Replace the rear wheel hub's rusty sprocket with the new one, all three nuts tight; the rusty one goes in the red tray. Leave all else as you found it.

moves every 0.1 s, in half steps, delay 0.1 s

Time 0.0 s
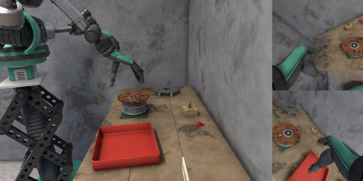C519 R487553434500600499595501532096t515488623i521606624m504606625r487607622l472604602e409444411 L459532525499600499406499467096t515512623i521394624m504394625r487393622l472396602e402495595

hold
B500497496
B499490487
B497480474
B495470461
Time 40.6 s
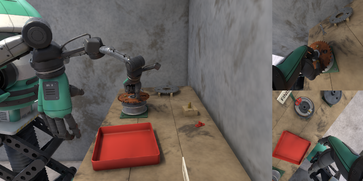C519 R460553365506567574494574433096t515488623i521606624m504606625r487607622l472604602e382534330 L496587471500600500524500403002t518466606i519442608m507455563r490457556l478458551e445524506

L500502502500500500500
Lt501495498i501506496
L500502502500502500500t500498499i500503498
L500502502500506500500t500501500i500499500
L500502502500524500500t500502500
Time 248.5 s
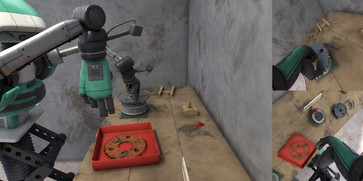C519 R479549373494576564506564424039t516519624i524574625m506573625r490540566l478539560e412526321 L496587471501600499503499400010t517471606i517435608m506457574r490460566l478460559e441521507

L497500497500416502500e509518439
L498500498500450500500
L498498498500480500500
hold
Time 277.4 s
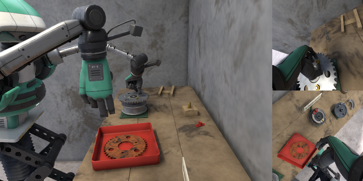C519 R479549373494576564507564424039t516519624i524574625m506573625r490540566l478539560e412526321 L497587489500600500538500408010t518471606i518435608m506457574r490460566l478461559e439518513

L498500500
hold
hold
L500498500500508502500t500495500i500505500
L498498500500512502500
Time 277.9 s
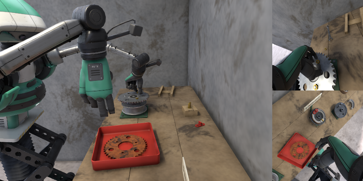C519 R479549373493576564507564424039t516519624i524574625m506573625r490540566l478539560e412526321 L497587489500600501541501409009t517471606i518436608m506457574r490460566l478461559e440519511

L498498502500512500500i501505500
L498498502500510498500t500498500i501505500
L500500502500510500500t500503500i501505500
L500500500500514500500i500505500
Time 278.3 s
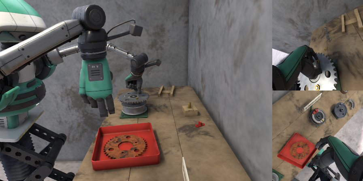C519 R479549373493576564507564424039t516519624i524574625m506573625r490540566l478539560e412526321 L497586489500600501533501406002t518467607i519442608m506457574r490460566l478461559e439518513

L500500500500536500500t500499499i500501499
L500500500500560500500t501495498i501504497m500500498r500499498l501500498
L500500502500586500500t501492496i502506495m500500497r500500497e474464551
L498500502500604502500i501507496m500500497l501499497
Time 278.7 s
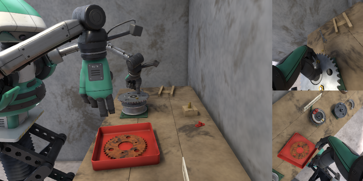C519 R479549373493576564507564424039t516519624i524574625m506573625r490540566l478539560e412526321 L497587490500600501504501400002t518467606i519443608m506457573r490460565l479461558e436514519

L498498502500616502500t501493497i501508496m500500497r500500497
L500498500500618502500m500500497r500500497l501500498e447478585
L500500500498618500500t500493497m500500497r500500497l500500498
L498500498498616500500e438498583
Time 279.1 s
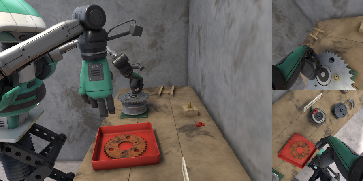C519 R479549373493576564507565424039t516519624i524574625m506573625r490540566l478539560e412526321 L497586490499600501431500428002t518466606i519442608m506457569r490460561l479460556e426509536

L498502498498616502500m500500497r500499497l500500498
L497502497500616502500
L497502497498606500500m500500497r500499497l500499498e454522553
L495502497498592500500
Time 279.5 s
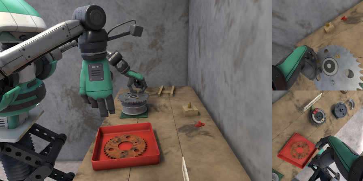C519 R479549373493576564506565424039t516519624i524574625m506573625r490540566l478539560e412526321 L498586490499600501400499501001t517465606i518441608m506457566r490459558l479460553e415512549

L495502497498584500500m500499498r500499498l500499498
L497502497498582500500t501495498l500499499
L497502497498580500500m500499499r499499499l500499499e500558516
L497500497498582500500m500499499r499498499e514576507
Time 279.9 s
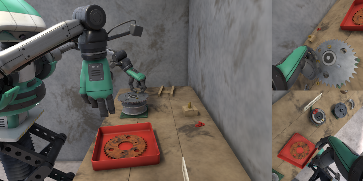C519 R479549373493576564506564424039t516519624i524574625m506573625r490540566l478539560e412526321 L498586490500600501418499557001t516465606i518441609m506456563r490458556l478459551e413519553

L497500497498590502500i502510494e525588494
L497502497498598502500
L497502497498606502500
L497502497498614502500
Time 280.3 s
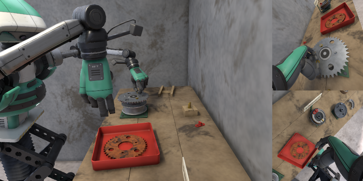C519 R479549373494576564506564424039t516519624i524574625m506573625r490540566l478539560e412526321 L498586490500600501459499591002t516466606i519442608m506455563r490457555l478458551e418531551

L498502498498618502500
L498502498500616500500
L498502498500602500500e563494396
L498502500500582502500
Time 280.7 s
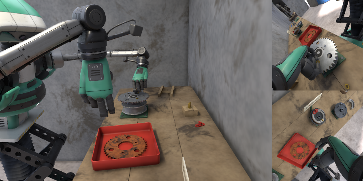C519 R479549373494576564507564424039t516519624i524574625m506573625r490540566l478539560e412526321 L498587489500600500545500589002t517466606i519443608m506455563r490457555l478458551e435535530

L498500500502550502500
Lt502493497i501508496
hold
hold
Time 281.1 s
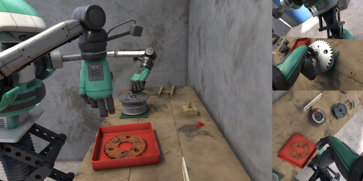C519 R479549373493576564507564424039t516519624i524574625m506573625r490540566l478539560e412527321 L498587489500600500569500572003t517466607i519443608m506455563r490457555l478458551e438535522

hold
L500502500500498500500t501496498i500505498
L500502502500492500500t500499500i500501500
L500502502500474500500t500501500i500499500
L500502502500450500500t500502500i500498500
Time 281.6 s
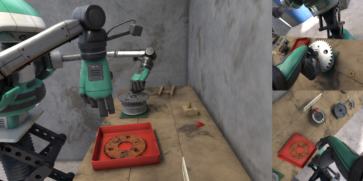C519 R479549373494576564507564424039t516519624i524574625m506573625r490540566l478539560e412527321 L498587489500600501566500575003t517466607i519443608m506455563r490457555l478458551e437535524

L500502502500418500500t500503500i500497500e452498590
L498500502498394498500t500504500i500497500
L498498502498380498500t500504500i499494500m500501504r500501502l500501501e421488607
L498496500498378498500t501501500i499496500m500501506r500502506l501502505
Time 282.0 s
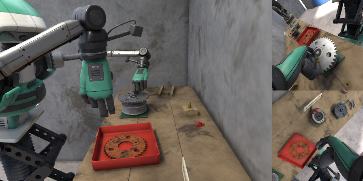C519 R479549373493576564506565424039t516519624i524574625m506573625r490540566l478539560e412527321 L498587490499600502524498597007t517470606i519440608m506455563r490457555l478458551e430535538

L498496498498386498500m500500506r500502504l500501504e431470568
L496498499498398498500m500500506r500503504l501501506
L498498500498406498500m500501505r500502504l501501504e459456529
L500498500500410498500m500501504
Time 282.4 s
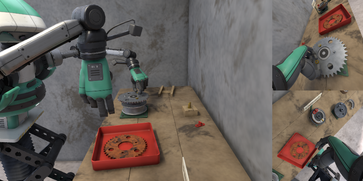C519 R479549373493576564506565424039t516519624i524574625m506573625r490540566l478539560e412527321 L498587490499600501441499581010t518471606i518436608m506456571r490460561l478460557e414527554

L498498500500414498500
L498498498500412500500r500500502l500500501e498482498
L498498500500406500500m500500501
L500500500500400500500r500499501
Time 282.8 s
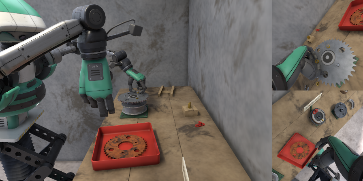C519 R479549373494576564507564424039t516519624i524574625m506573625r490540566l478539560e412526321 L497587490499600501405499532009t518471606i518436608m506457574r490461565l478461559e413522554

L500500502502392498500r500499501
L500498500502384500500
L500498500502378500500e571492423
L500498500502376500500
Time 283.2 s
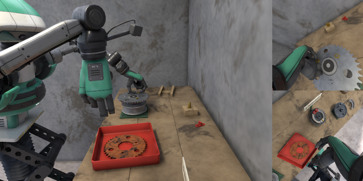C519 R479549373493577564507564424039t516519624i524574625m506573625r490540566l478539560e412526321 L497586490499600500409499458009t518471606i518436608m506457574r490460566l478461559e424520544

L500500500502374500500e567500405
L498498498502376500500
L497500497502376502500e549496399
L495502497500380502500e541484397
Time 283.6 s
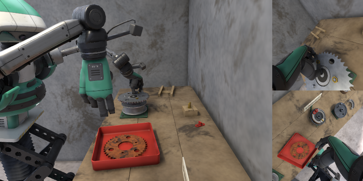C519 R479549373494576564507564424039t516519624i524574625m506573625r490540566l478539560e412526321 L497586490501600500472500404009t518471606i518436608m506457574r490460566l478461559e435521525

L500498498500394500500e527480410
L500496498500418500500
L500498498500452500500
hold
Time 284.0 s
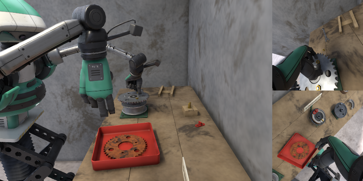C519 R479549373494576564507564424039t516519624i524574625m506573625r490540566l478539560e412526321 L497586489500600501538501408009t518471606i518436608m506457574r490460566l478461559e440520512

hold
hold
hold
L500498500500512500500t500495500i500506500
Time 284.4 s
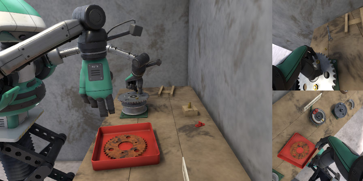C519 R479549373493576564507564424039t516519624i524574625m506573625r490540566l478539560e412526321 L497587489500600501541501409009t518471606i518436608m506457574r490460566l478461559e440520512

L500500500500522500500e494484510
L498500500500520500500i501506500
L498500500500512502500t500498500i501506499
L500498500500510502500t500503500i500501499
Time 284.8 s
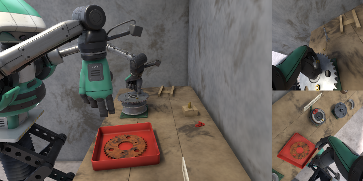C519 R479549373493576564506564424039t516519624i524574625m506573625r490540566l478539560e412527321 L497587489500600501530501405002t518466607i519442609m506457574r490460566l478461559e439518513

L500500502500516500500t500500498i500503497m500500499r500500499
L500500500500536500500t500496497i501506496m500500497r500500497l501500497
L498500500500560500500t501493497i502508496
L498498502500586500500i501507497m500500497r500500497e473470555
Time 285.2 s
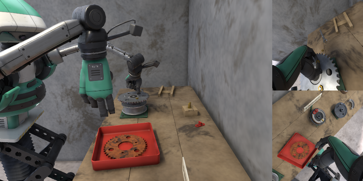C519 R479549373493576564507564424039t516519624i524574625m506573625r490540566l478539560e412526321 L497587490499600501513501401002t518467606i518442607m506457572r490460564l479461558e438517515

L498498502500604500500t500493497i501509496m500500497r500500497l501499498
L500500502500614502500m500500497l501499498e452470580
L500500500498616502500m500500497r500500497l500500498
L500500500498616502500m500500497l500500498e441494587
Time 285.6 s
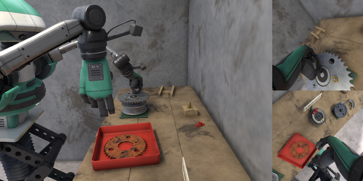C519 R479549373493576564507565424039t516519624i524574625m506573625r490540566l478539560e412526321 L497586490499600500435500424002t518466606i518443608m506457568r490460560l479460555e429511532

L498502498498616500500m500500497r500499497l500500498e438504583
L498502498500616500500
L497502497500614500500m500500497r500499498l500499498e441518568
L497502497498606500500
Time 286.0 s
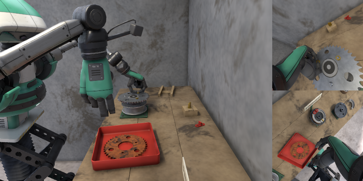C519 R479549374493576564506564424039t516519624i524574625m506573625r490540566l478539560e412526321 L498586490499600501400499494001t518466606i518442608m506457565r490459558l479460553e417513548

L495502497498594502500
L497502497498586500500i502510495m500498499r500499499l500499499
L497502497498584500500
L497500497498582500500e505560511
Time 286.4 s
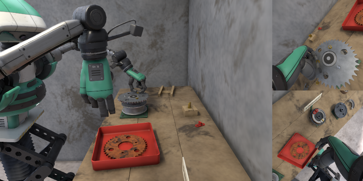C519 R479549373493576564506564424039t516519624i524574625m506573625r490540566l478539560e412526321 L498587490500600501416499554002t516465606i518442609m506455563r490458556l478458551e413518553

L497500497498584500500r499498499e515574503
L497502497498594500500
L497502497498604502500
L497502497498612502500
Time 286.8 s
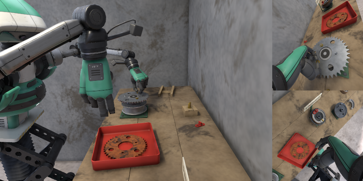C519 R479549373494576564506564424039t516519624i524574625m506573625r490540566l478539560e412526321 L498587490500600501465499594002t516466606i518442609m506455563r490457556l478458551e419531550

L498502498498614502500e573522422
L498502498500616500500
L498502498500612500500
L498502498500596502500
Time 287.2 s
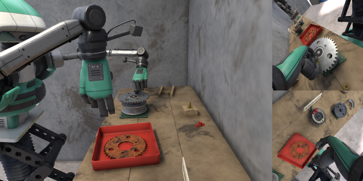C519 R479549373494576564506564424039t516519624i524574625m506573625r490540566l478539560e412526321 L498587489501600501533499594002t517466606i518442609m506455563r490457556l478458551e429534538

L498500498500572502500
L498500500500538502500
hold
hold
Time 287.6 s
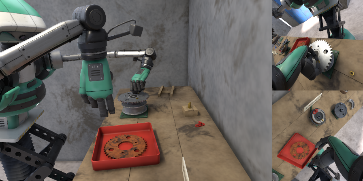C519 R479549373493576564507564424039t516519624i524574625m506573625r490540566l478539560e412526321 L498587489500600500569500572003t517466606i518443609m506455563r490457556l478458551e438535522

Lt502494498
L498502500502492500500t501497499i501504498
L500502500500474500500t500501500i500499500e488494529
L500502502500452500500
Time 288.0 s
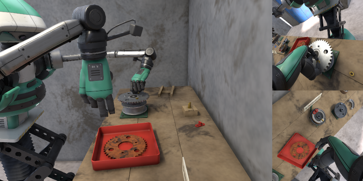C519 R479549373493576564507565424039t516519624i524574625m506573625r490540566l478539560e412526321 L498587489500600501564500577003t517467606i519443609m506455563r490457556l478458551e437534524

L498502502500420500500t500502500i499498500
L498500502500392500500t500503501i499497500e432496611
L498498502498378498500t500505501i499496500
L498496500498378498500t500505500i499493499m500501505r500502504l501502502e422480591
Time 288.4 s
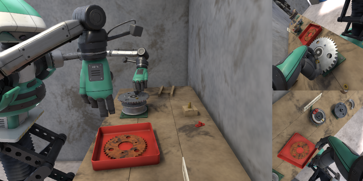C519 R479549373493576564506565424039t516519624i524574625m506573625r490540566l478539560e412527321 L498588490499600502502498600008t517470607i518439609m506455563r490457556l478458551e426533543

L498496500498388498500t500501499i499496499m500502507l501503503
L498496500498398498500i500498499m500502507r500502507l501502506e446454545
L498500500498404498500m500500506r500500504
L498498500500410498500t500499500m500500504r500500502l500500503
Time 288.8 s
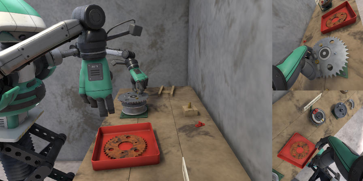C519 R479549373493576564507564424039t516519624i524574625m506573625r490540566l478539560e412526321 L498587490499600501441498581010t517471606i517435608m506457570r490459561l479461556e416528552

L498498498500414498500m500500503r500500502l500500502
L498498500500412498500r500500502e498486498
L500498500500406500500r500500502l501500502
L500498500500400500500r500500502
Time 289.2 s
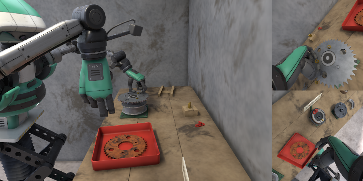C519 R479549373493576564507564424039t516519624i524574625m506573625r490540566l478539560e412527321 L497587490499600500403499524010t517471606i518435608m506457574r490459564l479461559e413521553

L500498500502392500500
L500498500502382498500r500501501e560480438
L500498500502378498500
L500498500502376500500
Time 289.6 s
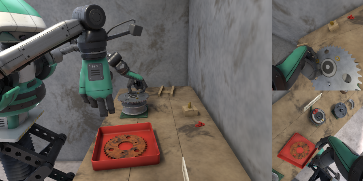C519 R479549373494576564507564424039t516519624i524574625m506573625r490540566l478539560e412526321 L497586490500600500414500449010t517471606i518435608m506457574r490460566l479461559e424518543

L498500500502376502500e569508405
L500500498502376502500
L498500498500376502500e550506403
L497500497500378502500e539488397
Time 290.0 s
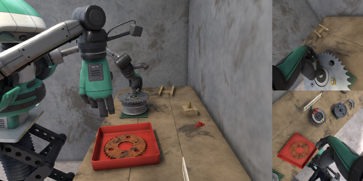C519 R479549373493576564506564424039t516519624i524574625m506573625r490540566l478539560e412527321 L497587490500600500483500401010t517471606i518435608m506457574r490460566l479461559e436520525

L497496497500396500500e528490414
L499498496500418500500
L498500500500454500500
L498502500500482502500
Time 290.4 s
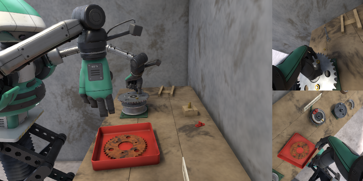C519 R479549373494576564507564424039t516519624i524574625m506573625r490540566l478539560e412526321 L497587489500600500539500408010t517471606i518435608m506457574r490460566l479461559e439520513

hold
hold
hold
L500500502500508500500t500495500i500505500
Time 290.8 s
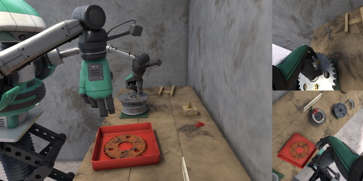C519 R479549373493576564507564424039t516519624i524574625m506573625r490540566l478539560e412526321 L497587489499600501541501409010t517471606i518435608m506457574r490460566l479461559e440521512

L500500502500516500500
L500498502500516498500e495482507
L500498500500510498500t500499500i500505500
L498498500500510500500t500503500e498482498
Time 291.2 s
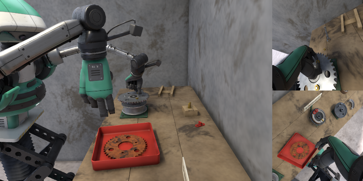C519 R479549373493576564506564424039t516519624i524574625m506573625r490540566l478539560e412527321 L497587489500600500533500406003t517467606i518440608m506457574r490460566l479461559e439519513

L498498500500516502500i500505500e494480501
L498500500500536500500t500500499i500501499
L500500502500560500500t501495498i501503497m500500499r500500498l500500499
L500500502500586502500t501492497i501506496m500500497r500500497l500500497
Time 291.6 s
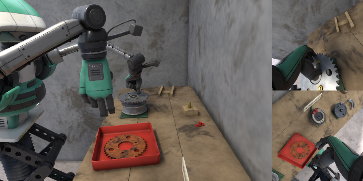C519 R479549373493576564507564424039t516519624i524574625m506573625r490540566l478539560e412526321 L497587490500600500509500400003t517468606i518442607m506457574r490460565l479461559e437515516

L500498502500604502500t501493497l501500497
L500500502500614500500t501493497i502507497m500500497r500500497
L500500502498616500500t501493497i502508497m500500497r500500497l501499497e448484587
L500500500498616502500i501508496m500500497
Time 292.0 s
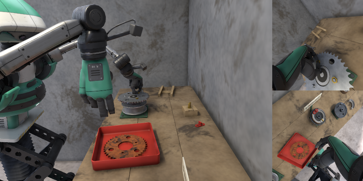C519 R479549373493576564507565424039t516519624i524574625m506573625r490540566l478539560e412527321 L497587490500600500437500422002t517466606i519442608m507457570r490460562l479461556e429510532

L500502498500616502500m500500497r500500497l500500498e440502583
L500502498500618500500m500500497r500499497l500500498
L498502498498616500500e441516568
L498502498498604500500m500500497r500499498l500499498
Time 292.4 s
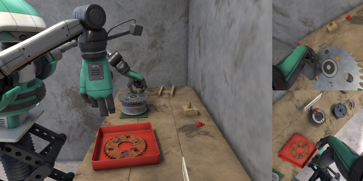C519 R479549373493576564507564424039t516519624i524574625m506573625r490540566l478539560e412526321 L498586490500600501402500483001t517466606i518442608m507457566r490460559l479460553e420511544

L497502497498592502500
L497502497498584502500
L497502497498580500500m500499499r500499499l500499499
L497502497498578500500e505556511
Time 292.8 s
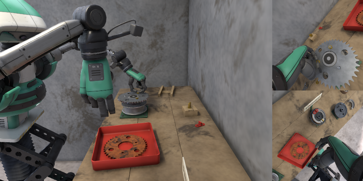C519 R479549373493576564506564424039t516519624i524574625m506573625r490540566l478539560e412527321 L498587490500600501414499551001t517465606i518441608m507456564r490459557l478459551e413517553

L497502495498582500500e513574505
L497502497498590502500m500499499r499499499e525582492
L497502497498598502500
L497502497498606502500
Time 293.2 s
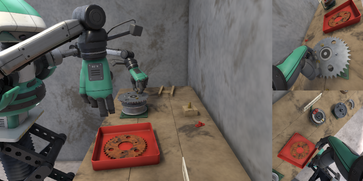C519 R479549373493576564506564424039t516519624i524574625m506573625r490540566l478539560e412526321 L498587490500600501451499587002t517466606i518442608m507455563r490458556l478459551e415528553

L497502497500614502500
L497502497500618502500
L498502498500616502500e576504391
L498502498498602502500
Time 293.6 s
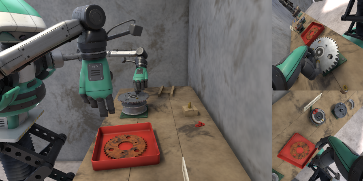C519 R479549373494576564507564424039t516519624i524574625m506573625r490540566l478539560e412526321 L498587490500600501536499593002t517466606i518442608m507455562r490458556l478459551e432535534

L498500498500582502500e547490406
L498500500500548502500
L498500500500520502500
hold
